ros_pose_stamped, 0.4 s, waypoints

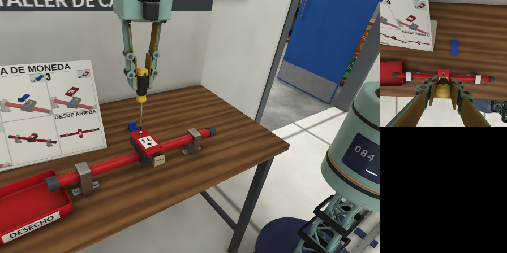R 663 -469 1115, 0 0 -100, -99 11 0, 32. Base. Camera 980 128 1420, -55 -63 -55, -80 59 12
pose: {position: {x: 0.6629, y: -0.4687, z: 1.1155}, orientation: {x: -0.666, y: 0.746, z: -0.001, w: 0.001}}
gripper: {position: 0.0318}
base: {forward: 0.0000, left: 0.0000, turn_left: 0.000}

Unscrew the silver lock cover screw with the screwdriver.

pose: {position: {x: 0.6592, y: -0.4680, z: 1.1157}, orientation: {x: -0.387, y: 0.922, z: 0.000, w: 0.002}}
gripper: {position: 0.0000}
